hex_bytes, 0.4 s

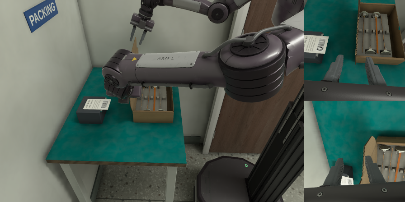R -86 416 1002, -38 92 -8, 92 38 -3, 40. L -96 462 607, -2 70 71, 100 6 -3, 41. Base. Camera 685, -1 64 77, 100 1 0

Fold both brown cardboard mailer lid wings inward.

81E83B80E7E17F9807A208027FF804800800800A01800800800
